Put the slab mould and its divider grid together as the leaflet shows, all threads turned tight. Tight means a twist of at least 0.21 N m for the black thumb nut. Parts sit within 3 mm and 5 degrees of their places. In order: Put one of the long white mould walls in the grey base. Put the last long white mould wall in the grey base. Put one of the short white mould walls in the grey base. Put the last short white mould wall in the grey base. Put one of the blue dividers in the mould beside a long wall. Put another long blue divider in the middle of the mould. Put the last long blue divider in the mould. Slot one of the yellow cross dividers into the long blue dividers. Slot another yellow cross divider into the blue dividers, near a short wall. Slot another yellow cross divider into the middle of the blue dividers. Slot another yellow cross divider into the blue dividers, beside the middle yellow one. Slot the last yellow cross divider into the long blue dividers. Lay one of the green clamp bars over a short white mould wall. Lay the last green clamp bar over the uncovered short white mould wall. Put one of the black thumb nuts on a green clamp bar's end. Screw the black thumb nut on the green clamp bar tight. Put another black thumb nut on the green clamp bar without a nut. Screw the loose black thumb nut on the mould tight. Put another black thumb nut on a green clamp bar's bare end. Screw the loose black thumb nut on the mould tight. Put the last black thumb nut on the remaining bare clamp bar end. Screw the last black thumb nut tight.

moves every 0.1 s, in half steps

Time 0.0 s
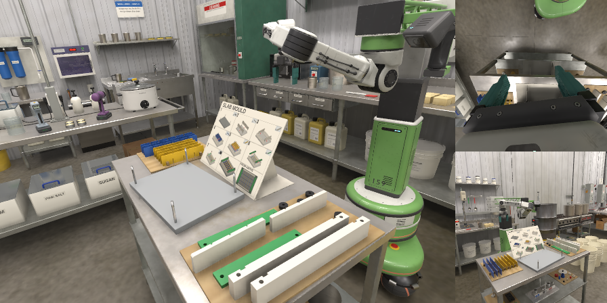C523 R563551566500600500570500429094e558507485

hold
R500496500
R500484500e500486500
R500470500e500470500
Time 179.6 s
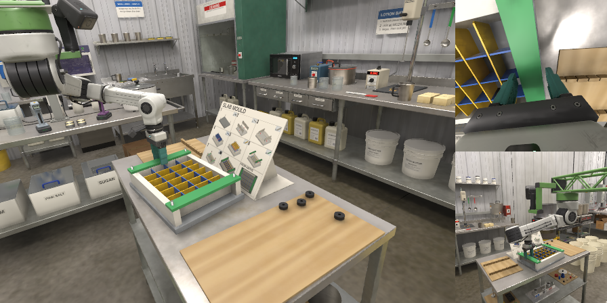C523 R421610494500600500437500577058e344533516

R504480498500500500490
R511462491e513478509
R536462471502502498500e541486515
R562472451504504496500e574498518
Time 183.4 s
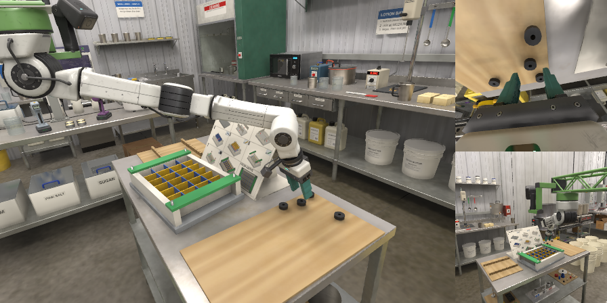C523 R551616429529595515453500588048e458538444

R500524500500504500500
R500538500500504500500
R502540500500504500500
R500534500
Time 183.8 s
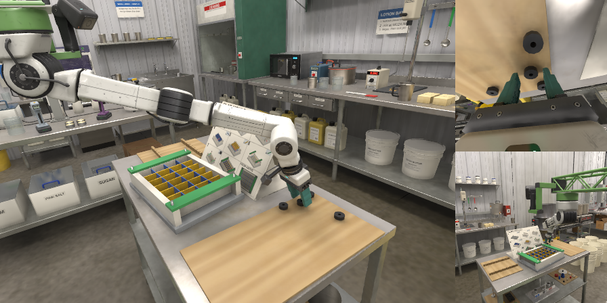C523 R551624429529595514455500589048e458540438

R500522500
R500510500
R500502500
hold
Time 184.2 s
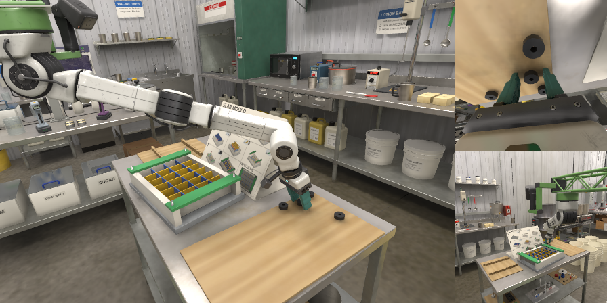C523 R551626430529595514455500589048e458541434

R500500500500500500460
R500500500500500500460
R500498500500500500460
hold
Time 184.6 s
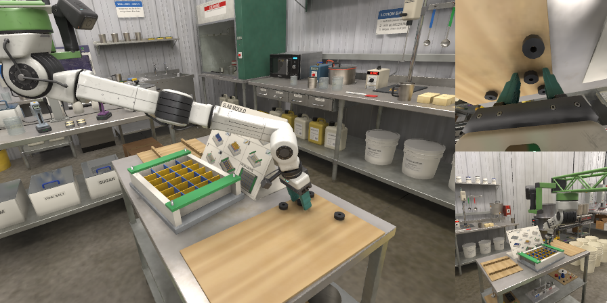C523 R551626430529595514455500589047e458541434

hold
R500500500500500500462
hold
hold
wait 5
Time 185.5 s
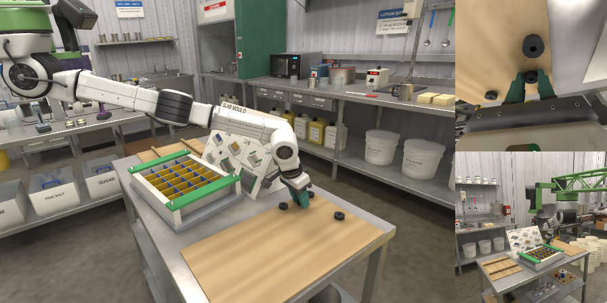C523 R551626430529595514455500589028e458541434

R498500498
hold
hold
hold
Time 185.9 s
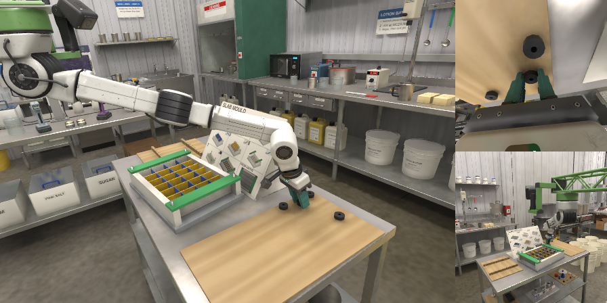C523 R551626429529595514455500589028e458541435

R500482500
R498458500
R488436505500496500500
R472428506500492500500
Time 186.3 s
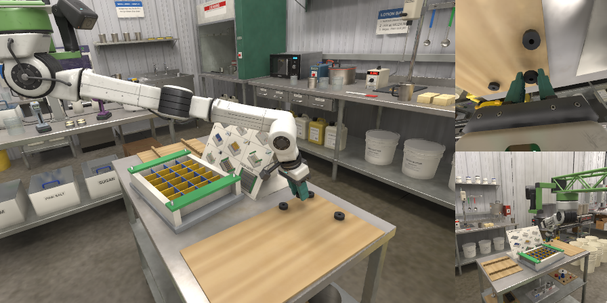C523 R550619430529595515454500589028e457539444

R453428512500488500500
R433432518500482500500e478476600
R418442523500478502500
R408450528500474502500
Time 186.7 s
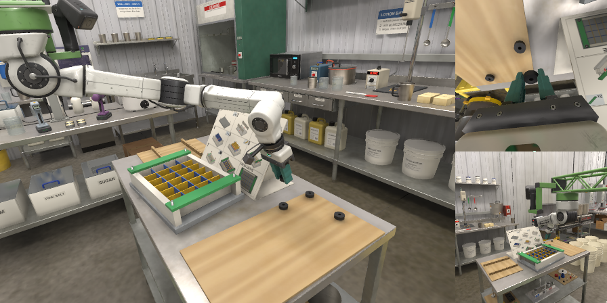C523 R535603434527594519443500582028e452535466

R404460532498472502500
R403466536498470502500
R401474542500470502500e456494570
R401480544500470502500e455482568
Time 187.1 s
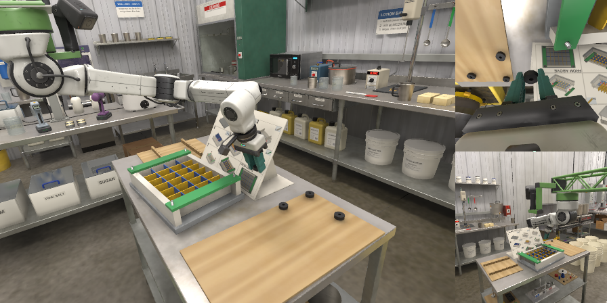C523 R514597442523594524427501568028e442535483

R402486550500468502500e451486564
R404492554500468502500e445500561
R406496558500468502500e441508557
R407498562500466502500e434510556
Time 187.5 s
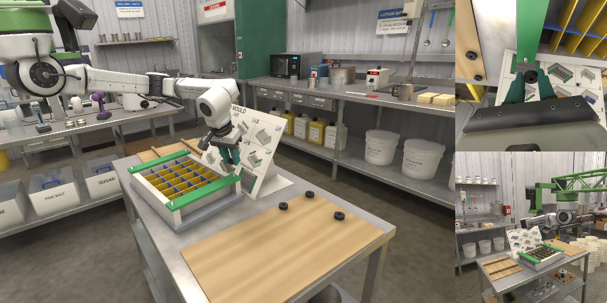C523 R494595453517594528413501550028e430534496

R411500566500466502500e432508552
R415500567500468502500e426510550
R418500571500468502500e422508549
R420500577500468500500e417504545
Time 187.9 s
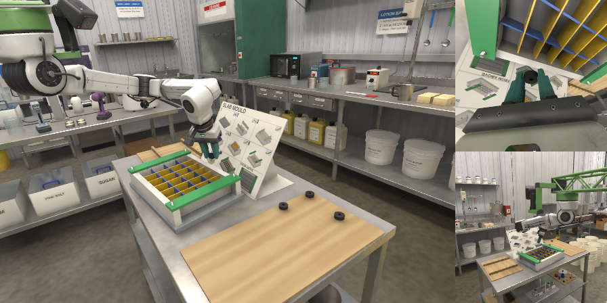C523 R476595468509594532404500528028e415535507

R424500581500468500500e415502541
R429498582500468502500e415494539
R431498584500468502500e421472537
R435500586500468500500e420466533
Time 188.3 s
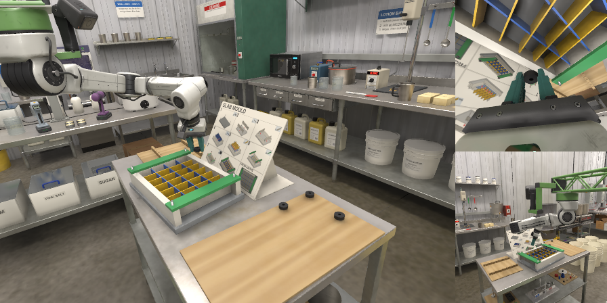C523 R463595483503594533400500508028e397533515

R439500589500470500500e414480527
R441500591500470500500e415492519
R447498589500472500500e425494512
R455498584500474502500e435492509
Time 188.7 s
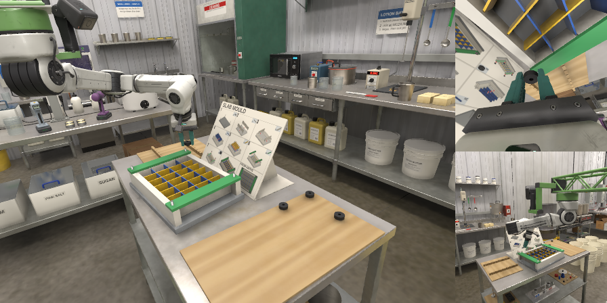C523 R449595504495595532401500484028e379530520

R465498567500480500500e452494504
R478500544500486500500
R488500523
hold
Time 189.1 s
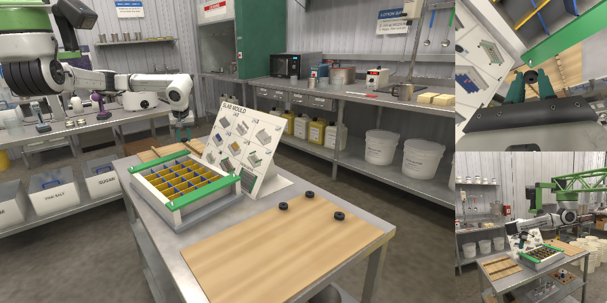C523 R445595513492595531403500475028e372530520

R500498502
hold
R500500500
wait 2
R500502500
R498516498
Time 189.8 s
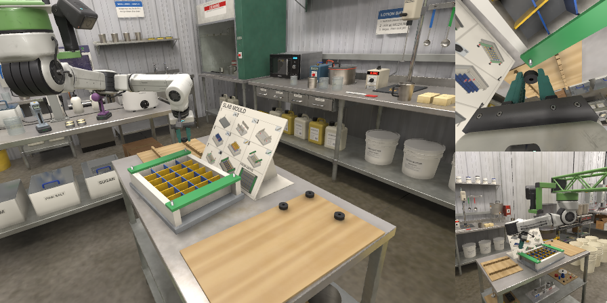C523 R445595513492595532403500475028e371530520

R498532498
R498534498
R500526500
R500518500
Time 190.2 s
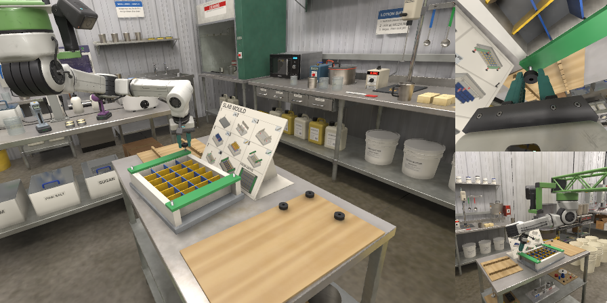C523 R444601513492595532403500475028e371534519

R500514500
R500512500
R500510498e502502500
Re502496502
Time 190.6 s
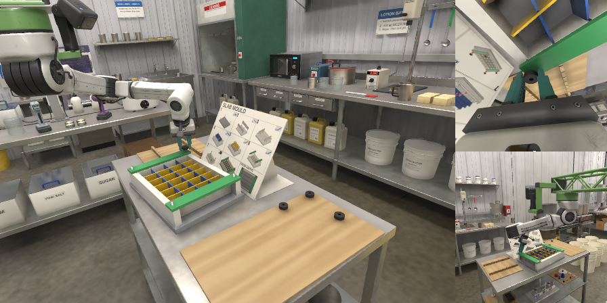C523 R444605513492594532403500475029e371535519

R500500498
hold
hold
R500500498500500500513
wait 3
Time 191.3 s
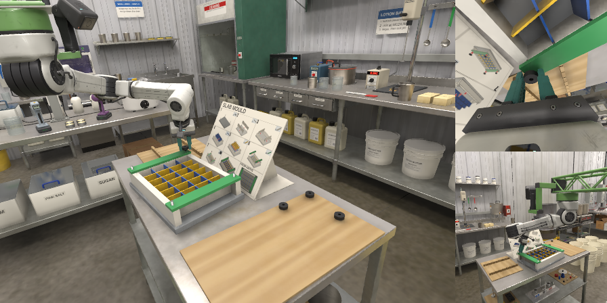C523 R444605513492594532403500475031e372534519

hold
hold
R500500500496494498500
R500500500486486495500
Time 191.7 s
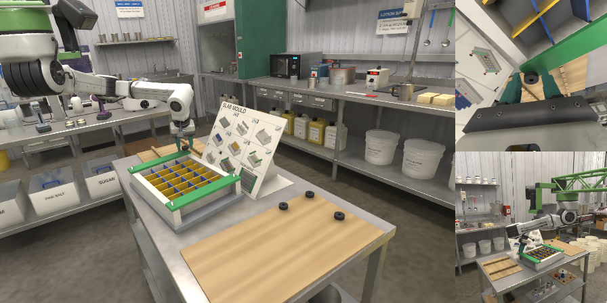C523 R445605513492595531403500474041e371535519

R498500500473476490500
R498500500456470484500
R500500500458460481500e454540484
R500502502475448486500
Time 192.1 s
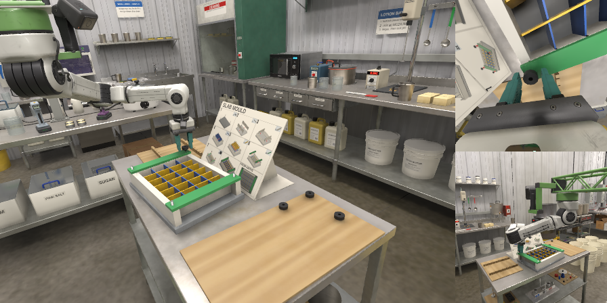C523 R444605513498600504412500453041e363542517

R500502500492450495500
R500502500498464498500
R500500500500480500460
R500500500500490500460
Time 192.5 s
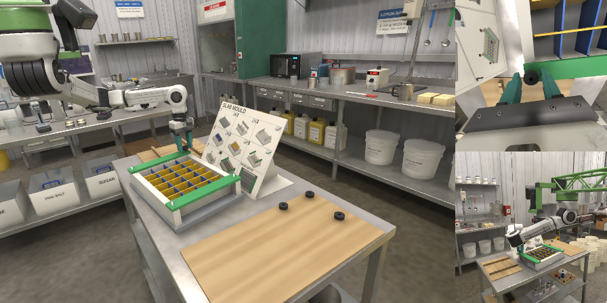C523 R444605513500600500427500432041e362546515

R500500500500498500460
hold
R500500500500500500461
hold
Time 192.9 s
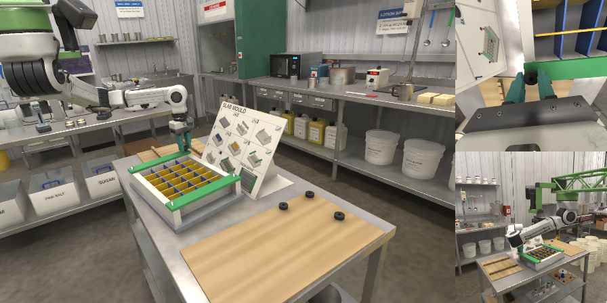C523 R444606513500600500429500430028e362546515

hold
hold
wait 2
R500500500500544500500e501482508
R500500500500588500500
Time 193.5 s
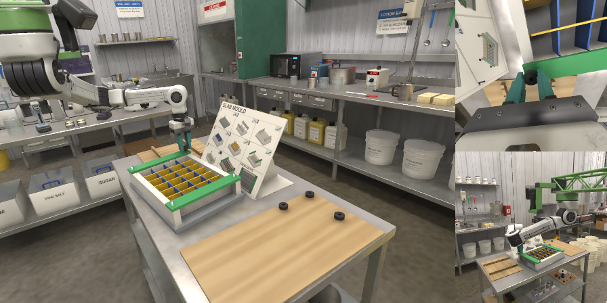C523 R444606513500600500416500446027e362545515

R500500500500606500500
R500500500500608500500e501472510
R500500498500608500500
R500500498500608500500e503470510
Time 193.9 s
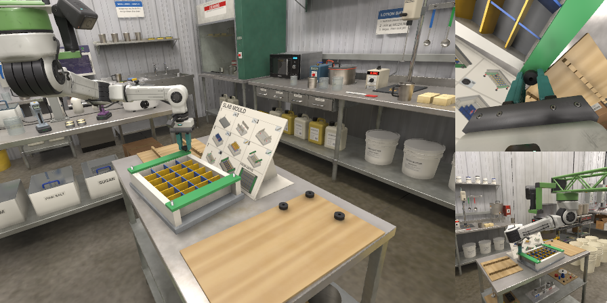C523 R444606513500600500401500512027e362539518

R498500498500608500500
R498502500500608500500e503474508
R498502500500608500500
R498502500500606500500
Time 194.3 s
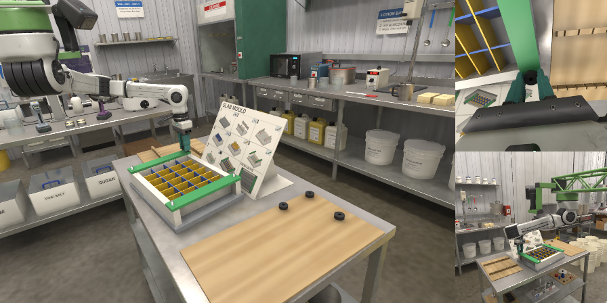C523 R445606513500600500447500585027e364534519

R498502500500606500500e502478506
R498502500500608498500
R498502500500608500500
R498502500500608500500e502482504
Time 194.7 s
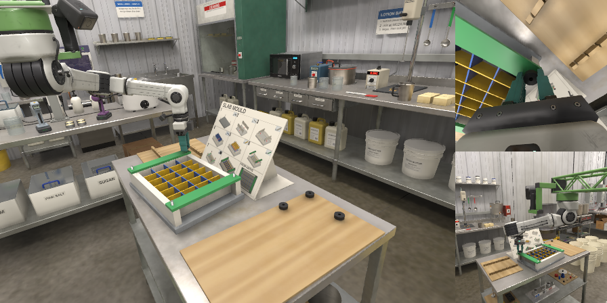C523 R445606513500600500522500597027e364530520

R498502500500608500500
R498502500500608500500
R498502502500606500500e504480504
R498502502500606500500
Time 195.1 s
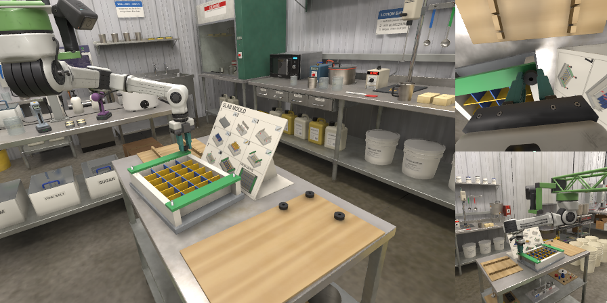C523 R445606513500600500585500553027e365526521

R498502502500608500500
R498502502500608500500
R498502502500608500500e498510498
R498502502500608500500
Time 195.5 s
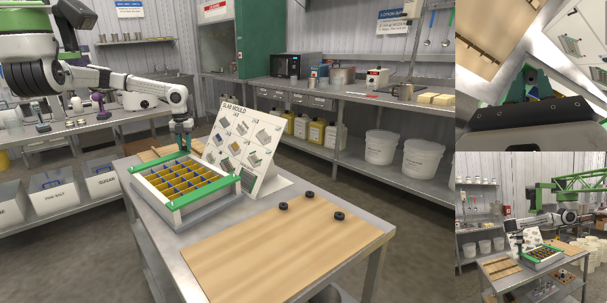C523 R444606513500600500597500477027e365525521

R498502502500608500500
R500502502500608500500
R500502502502606500500
R500502502502600500500
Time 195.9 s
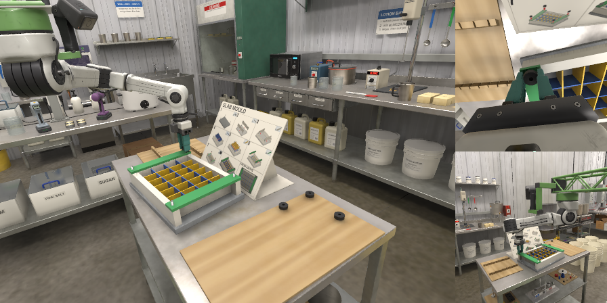C523 R444606513500600500561500421027e365524521

R500502502500564500500
R500500502500524500500
hold
hold
R500500502500500500511
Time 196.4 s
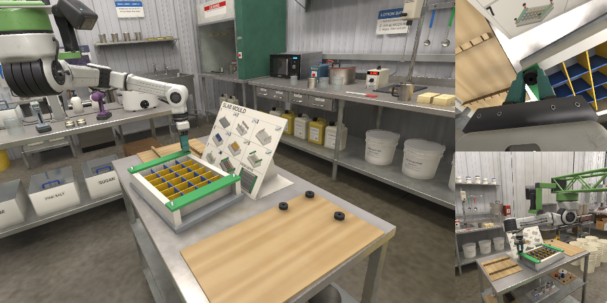C523 R444606513500600500536500407027e365524521

hold
hold
hold
hold
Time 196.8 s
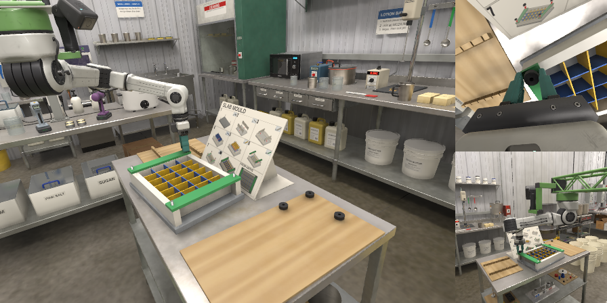C523 R444606513500600500535500406037e365524521

R500500498
R500500498502492500500
R500500500500454500500
R500498500500414500500
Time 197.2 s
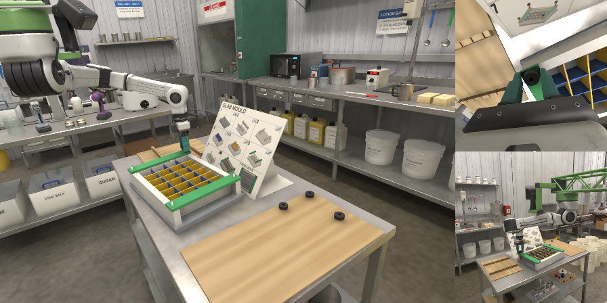C523 R444606513500600500541500409038e365525521

R500500500500394500500
R500500498500392500500
R500500500500390500500e496516496
R500498500500390500500
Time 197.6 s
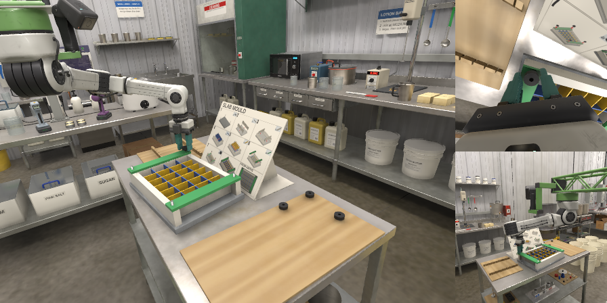C523 R444606513500600500596500472038e364529520

R500498500500390502500
R500500500500390502500e498518496
R500500500500390500500
R500500500500390500500
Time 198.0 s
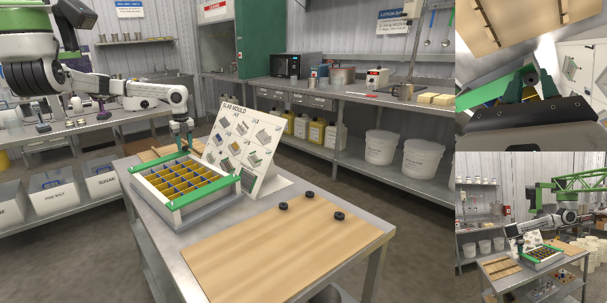C523 R444606513500600500587500550038e363533519

R500500498500390500500e498522494
R500500500500390500500
R500498500500390500500
R498498500500390502500e495524492
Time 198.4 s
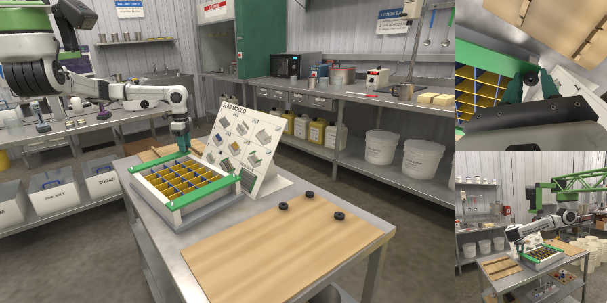C523 R444606513500600500524500597038e362538518

R500498498500390502500
R500500500500390500500e499522492
R500500498500390500500
R500500500500392500500
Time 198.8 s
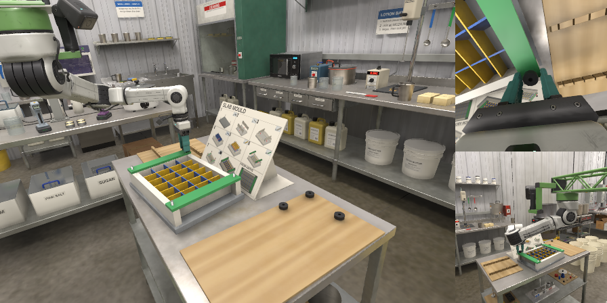C523 R444606513500600500447500585038e362544516

R500500500500392500500
R500500500500390500500e501528488
R500498498500390500500
R500498500500390500500
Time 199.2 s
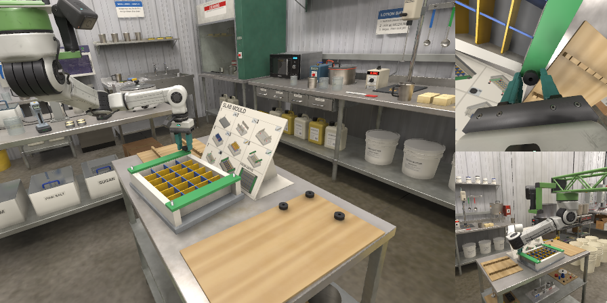C523 R444606513500600500405500530038e362550513

R500500500500390502500e503534484
R500500500500390502500
R500500500500390500500e504534482
R500500498500398500500e500512494
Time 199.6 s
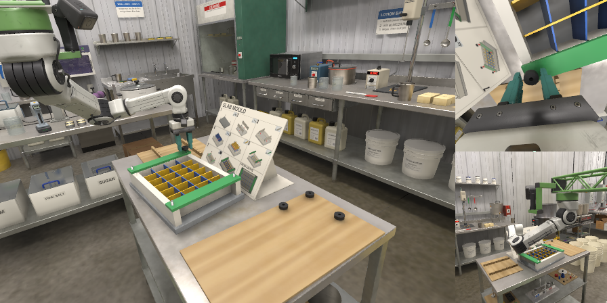C523 R444606513500600500418500443038e362558509

R500500500500436500500
R500498500502476500500e498492504
hold
R500498500500500500462
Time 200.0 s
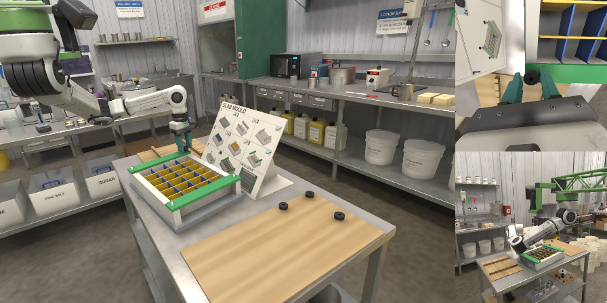C523 R444606513500600500437500422038e362557510

hold
hold
hold
hold
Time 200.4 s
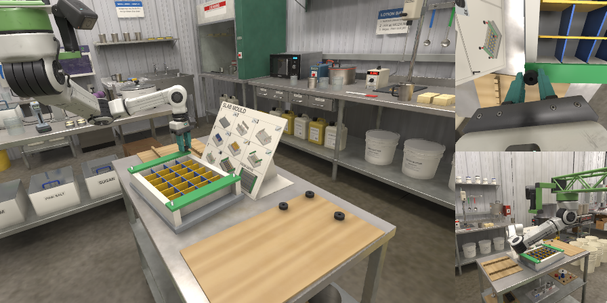C523 R444606513500600500437500422028e362557510

R500500500
R500500500500508500500
R500500500500544500500
R500500500500584500500e497470516
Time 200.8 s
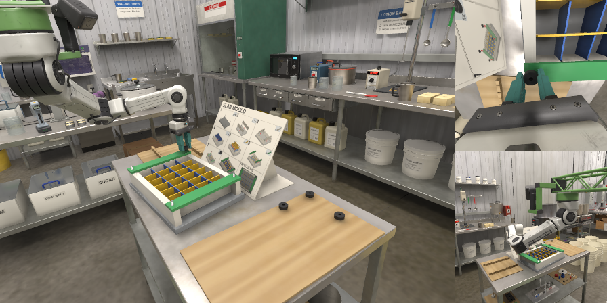C523 R444606513500600500428500431028e362556510

R500500500500606500500
R500500500500610500500
R500500500500610500500e499464516
R500500500500610500500
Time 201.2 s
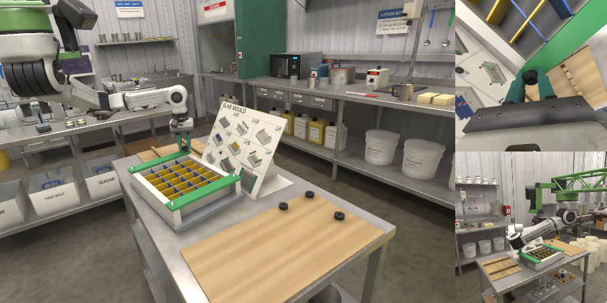C523 R444606513500600500400500503028e362549514

R500500500500610500500
R498500500500610500500e501466514
R498500500500610500500
R498500500500610500500
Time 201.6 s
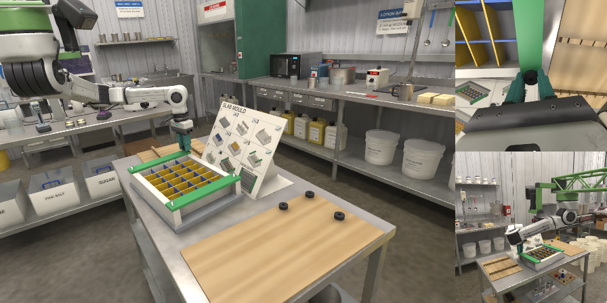C523 R445606513500600500426500567028e362542517

R498500500500610500500e501470510
R498500500500610500500
R498500500500610500500
R498500500500610500500
